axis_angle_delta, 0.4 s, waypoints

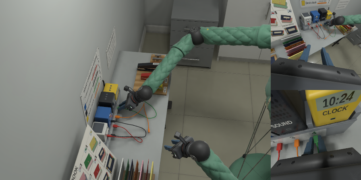R 992 -47 44, 72 -2 -69, -3 -100 0, 16. L 675 391 312, 58 -53 -62, -67 -74 0, 36. Base. Camera 676 1387 1724, 10 -68 -72, -99 -12 -3

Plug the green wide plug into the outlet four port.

right position: -0.1 0.0 0.1; rotation: -0.98 -0.18 0.03 0.1; gripper: 2.7
left position: -0.1 0.0 0.1; rotation: 0.79 -0.62 -0.01 0.1
base: 0.0 0.0 0.0
